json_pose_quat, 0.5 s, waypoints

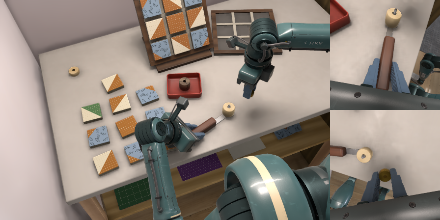R 464 52 91, 0 0 -100, 70 -71 0, 23. L 404 221 19, 30 -63 -71, -90 -43 0, 24. Base. Camera -79 356 837, 58 -6 -81, -18 -98 -6
{"right": {"position": [0.464, 0.052, 0.091], "rotation": [0.000, -0.925, -0.381, 0.002], "gripper": 0.023}, "left": {"position": [0.404, 0.221, 0.019], "rotation": [0.202, 0.782, -0.495, 0.321], "gripper": 0.024}, "base": [0.000, 0.000, 0.000]}

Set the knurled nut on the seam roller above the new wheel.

{"right": {"position": [0.458, 0.111, 0.074], "rotation": [0.002, -0.903, -0.429, -0.002], "gripper": 0.000}, "left": {"rotation": [0.202, 0.782, -0.495, 0.320], "gripper": 0.000}}
